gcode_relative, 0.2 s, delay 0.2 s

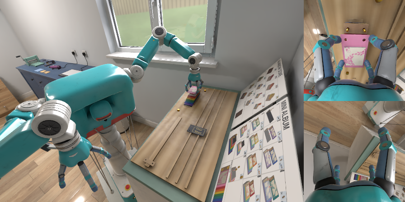R 456 -163 208, -1 -1 -100, 0 100 -1, 126, tips 0 -73 123, 72 0 123, 0 72 123, -72 0 123. L 243 613 80, 0 0 -100, 40 92 0, 85, tips 0 50 123, 47 0 123, 0 -48 123, -47 0 123. Base. Camera 814 -109 611, -70 44 -56, 60 79 -13

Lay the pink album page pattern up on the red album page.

T2 G91 G1 X-1.8 Y5.4 Z-1.8 A0.0 B0.1 C-0.5 S70.0
